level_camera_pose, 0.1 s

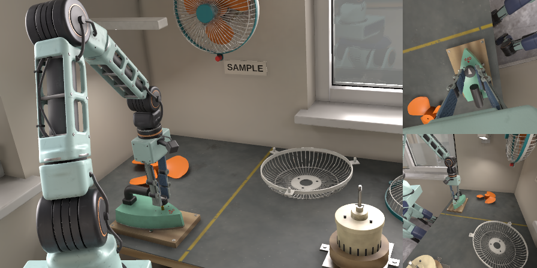R -190 682 1147, 0 100 0, -48 0 -88, 31. Camera 793, -5 41 91, 99 11 0
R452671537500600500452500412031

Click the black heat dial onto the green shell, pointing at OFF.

R452672537500600500452500412022
